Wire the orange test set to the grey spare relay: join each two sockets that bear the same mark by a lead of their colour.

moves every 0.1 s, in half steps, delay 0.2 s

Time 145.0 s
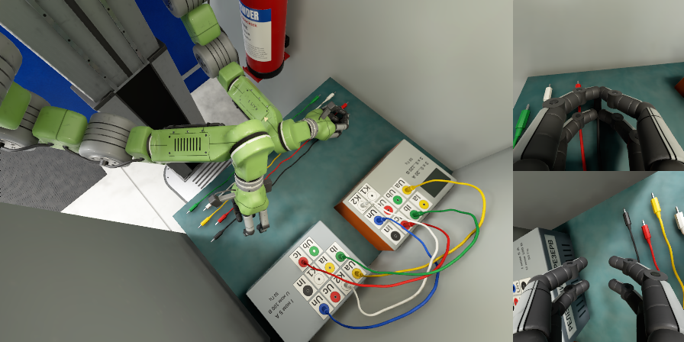C572 R485658264493588453458540581028t518478646i518522647m482522647r482479646e414615304 L557676346575548545552499414000t518505644i518496643m482491645r482507645e462637378

L508466504469498507500t500473481i500536472m500541468r500459468
L511466504466496509500t500472481i500537471m500542467r500458467
L513468503465494511500t500472480i500538470m500543466r500458466
L514470501466492512500t500471480i500538469m500543465r500457465
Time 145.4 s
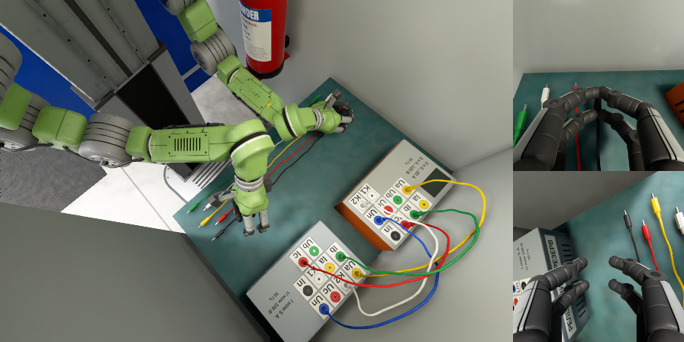C572 R485658264493588453458540581028t518478646i518522647m482522647r482479646e414615304 L558670347573558537553486417000t518505644i518496643m482492645r482507645e461636380

R498500501 L517472502466492512500t500471479i500539468m500544464r500456464
R495502504496494508500 L518474500469490512500t500470478i500540467m500545463r500456462
R489506506491486518500 L517476499472490513500t500469477i500540466m500545462r500455461
R488510510488482523500 L517478499473488514500i500541465m500546461r500454460
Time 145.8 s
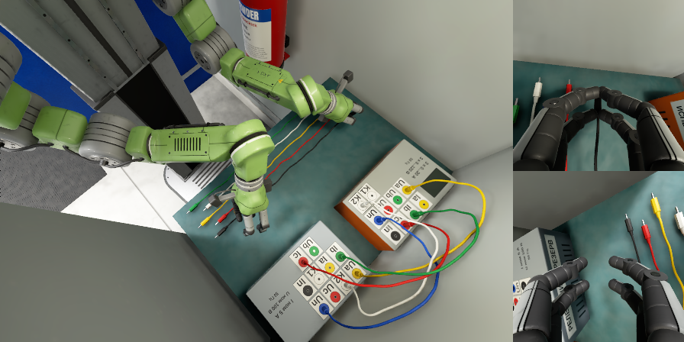C572 R485658264492588452457540581028t518478646i518522647m482522647r482479646e414615304 L562665346565572524560471425000t518505644i518496643m482492645r482507645e462634380

R486512511486480527500 L517482499473486514500t500468476i500541464m500547459r500454459
R484514513487482529500 L522484498473484514500t500468475i500542462m500547458r500453457
R484516513487484529500 L522484498473482514500t500467474i500543461m500548456r500453456
R487516513487486529500 L520484496474480516500
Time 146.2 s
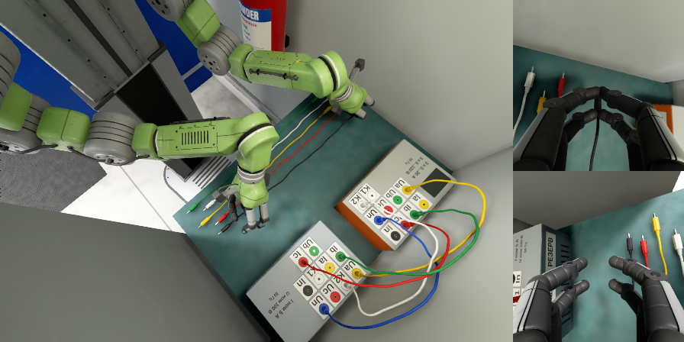C572 R482660266484581443440538570028t518478646i518522647m482522647r482479646e415616305 L566661346555582514570464438000t518505644i518496643m482492645r482507645e467632376

R486518511487488529500 L520488496474480516500
R487518513489490527500 L522490495476478515500
R486518511490492526500 L522492495476476515500
R486518511491492528500 L516492495480480511500
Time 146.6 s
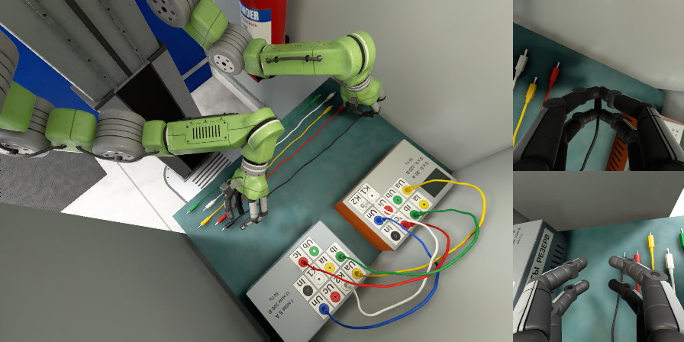C572 R479664268474570434426529561028t518478646i518522647m482522647r482479646e418617307 L570659345544590505582462457000t518505644i518496643m482492645r482507645e476628373

R486522514491494530500 L509496498488488504500
R484526515491494533500 L502498499494496502500
R484528515492494535500
R486524511494496531500
